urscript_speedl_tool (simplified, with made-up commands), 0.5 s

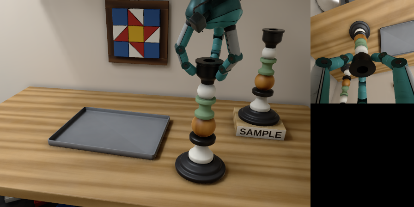R 107 154 530, 4 98 21, -57 -15 81, 47, tips 0 -32 152, 27 16 152, -27 16 153. Base. Camera 1249, 0 40 92, 100 -1 0

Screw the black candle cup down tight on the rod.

speedl(in_tool([-0.002, -0.001, 0.000, -0.29, 0.29, -1.89]), a=5)
rq_move(168)
set_thumb([0.000, -0.004, 0.001])
set_index([0.003, 0.003, 0.001])
set_middle([-0.003, 0.003, 0.001])
set_base([0.000, 0.000, 0.000])
